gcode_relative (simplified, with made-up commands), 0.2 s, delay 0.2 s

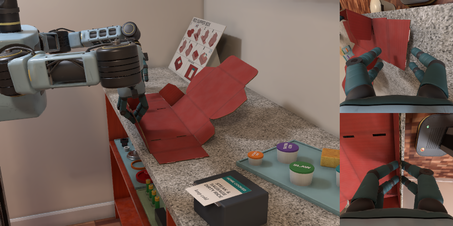R 393 -56 949, 13 11 -99, -99 3 -12, 0, tips 19 -1 129, 19 11 130, -19 13 128, -19 1 129. L 474 270 970, 0 -58 -82, -2 82 -58, 60, tips 19 38 131, 19 -38 131, -19 -38 131, -19 38 132. Base. Camera 178 -1279 1389, 24 91 -33, 96 -27 -3

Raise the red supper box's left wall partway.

T2 G91 G1 X1.2 Y-19.6 Z-7.5 A0.3 B-0.4 C-0.1 S60.2
